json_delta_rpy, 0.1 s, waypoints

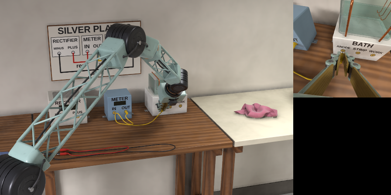R 1130 -207 67, 62 38 -69, 52 -85 0, 10. Base. Camera -991 -697 948, 90 25 -35, 26 -97 0

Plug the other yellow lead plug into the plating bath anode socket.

{"arm": {"position": {"x": 7.3, "y": 5.2, "z": 0.0}, "rotation": {"roll": 0.1, "pitch": -0.3, "yaw": 0.1}, "grip": 0.00}, "base": {"forward": 0.1, "left": 0.0, "turn_left": 0.0}}
